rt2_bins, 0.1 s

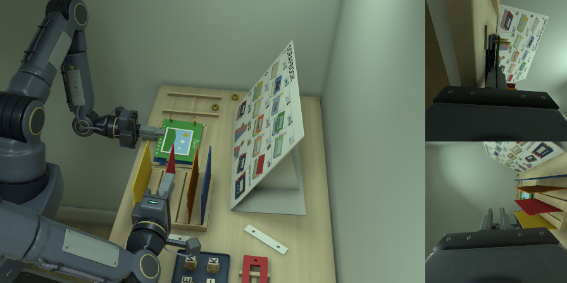R 494 112 216, -10 99 0, 0 0 -100, 15. L 325 462 23, 98 19 -7, 7 1 100, 1. Base. Camera 784 -551 966, -21 72 -66, 95 30 2

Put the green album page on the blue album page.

0 128 128 128 128 128 128 219 128 128 128 128 128 128 217 128 128 128
